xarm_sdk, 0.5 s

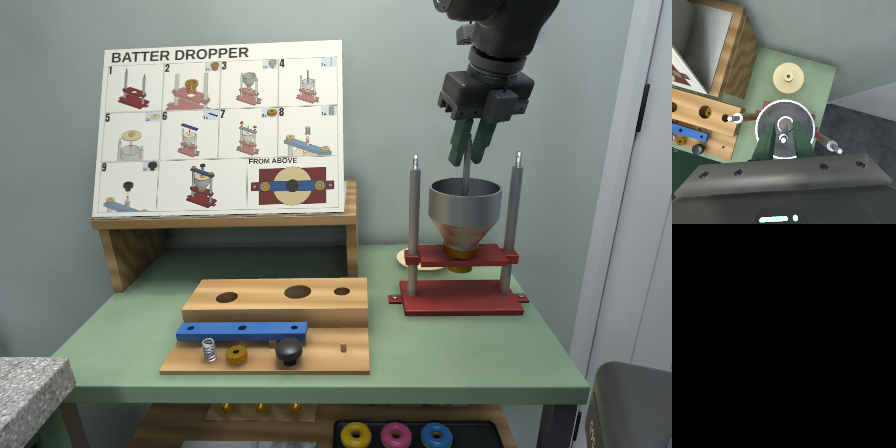R 330 -405 245, 24 -27 -93, -75 -66 0, 24. Camera 246 261 392, 38 -85 -36, -92 -40 -4
arm.set_servo_cartesian([329.7, -404.6, 244.6, 179.9, -21.1, -48.5])
arm.set_gripper_position(187)

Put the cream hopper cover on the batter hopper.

arm.set_servo_cartesian([321.3, -400.0, 285.7, 179.8, -21.1, -44.7])
